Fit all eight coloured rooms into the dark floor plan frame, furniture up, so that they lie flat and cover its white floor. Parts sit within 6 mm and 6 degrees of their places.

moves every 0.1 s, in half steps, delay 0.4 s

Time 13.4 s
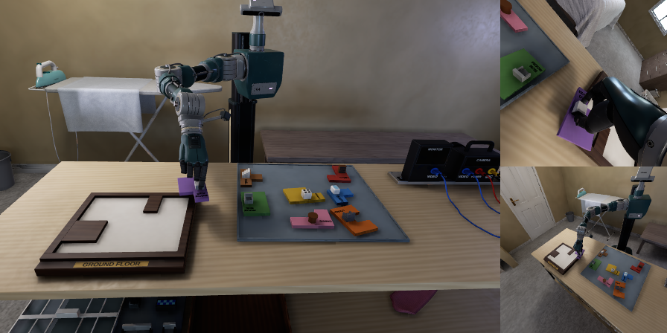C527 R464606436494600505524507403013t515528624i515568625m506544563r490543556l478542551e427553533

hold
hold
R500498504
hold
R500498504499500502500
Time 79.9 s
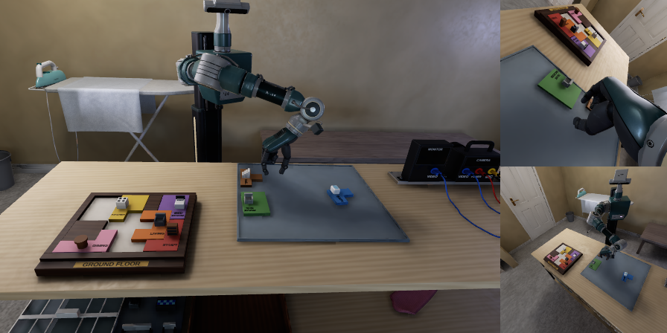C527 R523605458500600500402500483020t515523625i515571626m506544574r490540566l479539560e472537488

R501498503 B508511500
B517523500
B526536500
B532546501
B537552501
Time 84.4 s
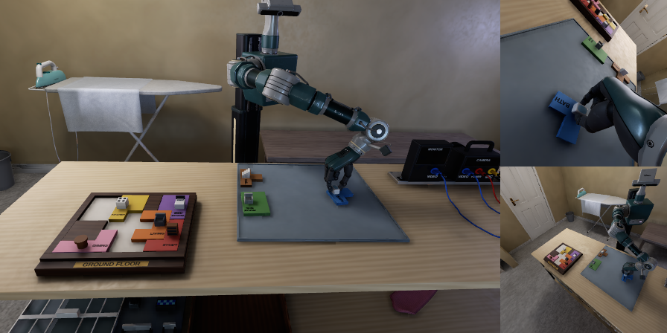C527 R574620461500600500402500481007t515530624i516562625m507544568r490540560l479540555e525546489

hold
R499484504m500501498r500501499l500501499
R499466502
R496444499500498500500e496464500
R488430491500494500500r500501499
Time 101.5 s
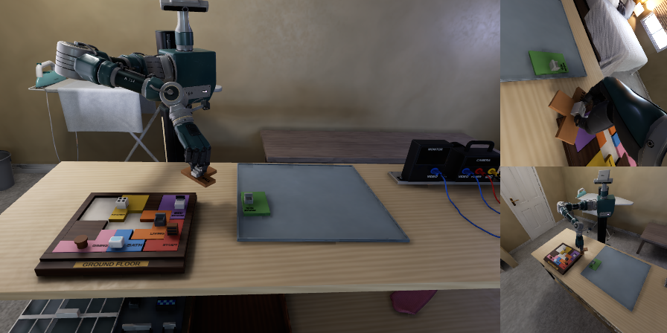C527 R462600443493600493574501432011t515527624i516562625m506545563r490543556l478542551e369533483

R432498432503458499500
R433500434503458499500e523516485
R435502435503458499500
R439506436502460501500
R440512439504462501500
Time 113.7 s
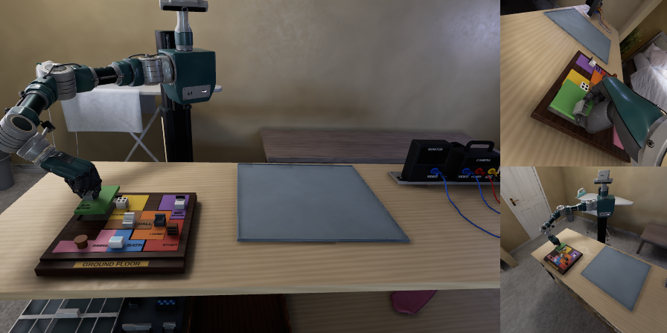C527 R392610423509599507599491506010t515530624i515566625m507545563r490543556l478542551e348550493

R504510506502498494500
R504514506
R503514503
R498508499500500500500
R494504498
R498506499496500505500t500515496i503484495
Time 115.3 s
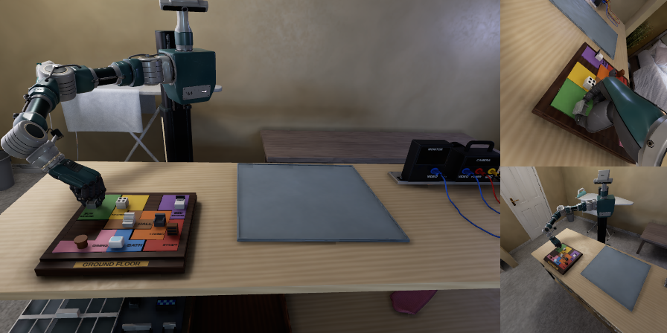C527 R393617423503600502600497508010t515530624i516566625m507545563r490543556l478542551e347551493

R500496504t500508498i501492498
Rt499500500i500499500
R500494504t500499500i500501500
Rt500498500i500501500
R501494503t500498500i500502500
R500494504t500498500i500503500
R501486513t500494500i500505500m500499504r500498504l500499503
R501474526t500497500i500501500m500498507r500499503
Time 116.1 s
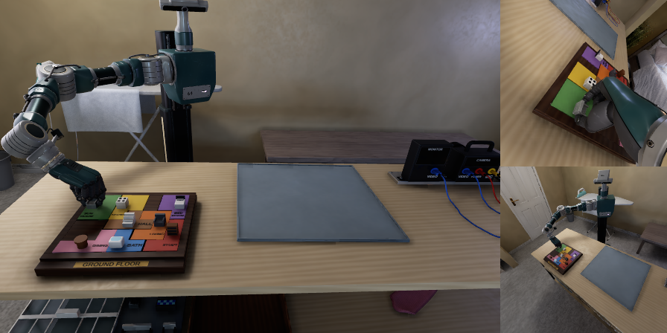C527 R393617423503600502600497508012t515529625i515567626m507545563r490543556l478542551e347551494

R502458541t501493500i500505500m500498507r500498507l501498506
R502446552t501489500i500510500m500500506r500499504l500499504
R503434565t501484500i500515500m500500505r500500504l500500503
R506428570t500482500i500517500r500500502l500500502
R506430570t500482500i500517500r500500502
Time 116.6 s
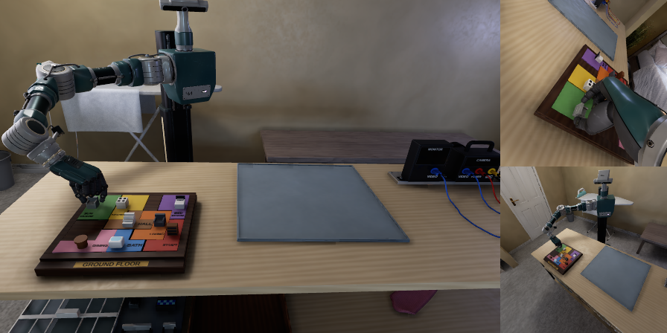C527 R393614425503600502600497508019t514524625i515572626m507544566r490542558l478541553e344550495

R504436563500500500500t500482499i500515499
R503450550t500486498i500513498r500500502l501500501
R503462537r500499501
R502480522r500499501
Rl500499501
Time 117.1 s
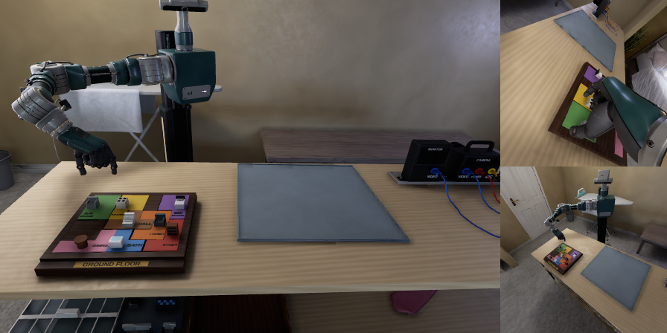C527 R393599440503600501600497508051t515502625i515593626m507543574r490541564l478540558e333551507

hold
hold
hold
hold
R499500502
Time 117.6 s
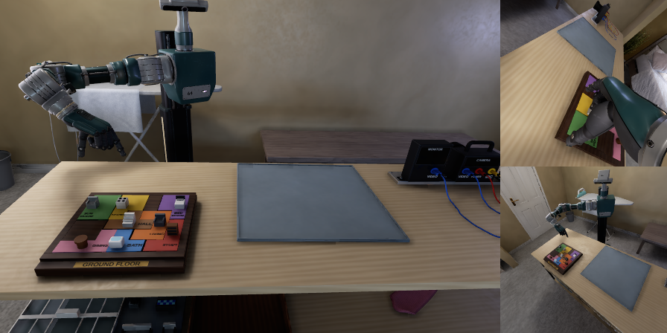C527 R394591448503600501600497507071t515488623i515606624m507543574r490540566l479539559e329552512

hold
hold
R501498503
hold
hold
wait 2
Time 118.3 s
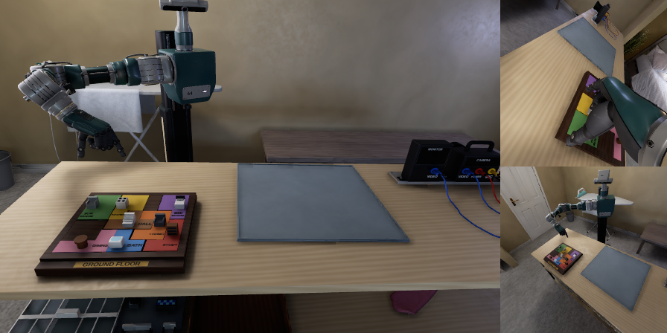C527 R394591448503600502600497508071t515488623i515606624m507543574r490540566l479539560e329552512

hold
hold
hold
hold
hold
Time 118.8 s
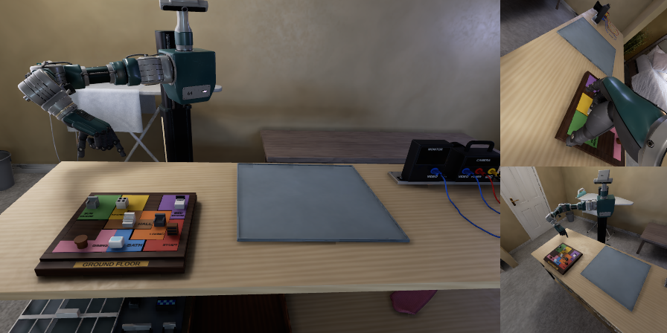C527 R394591448503600502600497508071t515488623i515606624m507543574r490540566l479539560e329552512

done
